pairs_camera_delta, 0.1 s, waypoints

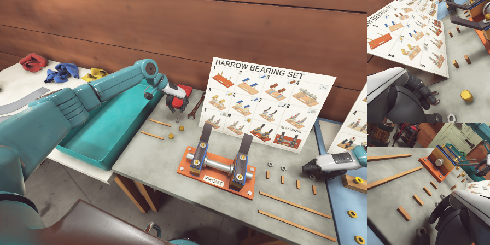R 463 190 563, 0 66 75, -97 -18 16, 12, tips 17 28 106, 17 66 107, 6 43 74. L -28 -58 699, -1 66 75, -98 13 -12, 18, tips 15 -30 124, 21 -63 126, 4 -63 126. Base. Camera 564, 0 -66 -75

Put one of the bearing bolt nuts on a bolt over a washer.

R: position x=+0 y=+11 z=+12 rotation rx=+0.1 ry=+0.2 rz=+0.0 grip=-3 thumb thumb_x=+0 thumb_y=+2 thumb_z=-1 index index_x=+0 index_y=-2 index_z=-1 middle middle_x=+0 middle_y=+0 middle_z=-2 | L: position x=+0 y=-1 z=+1 rotation rx=+0.0 ry=+0.2 rz=+0.3 thumb thumb_x=+0 thumb_y=+0 thumb_z=+0 index index_x=+0 index_y=+0 index_z=-1 middle middle_x=+0 middle_y=+0 middle_z=-1 | base forward=+0 left=+0 turn_left=+0.0
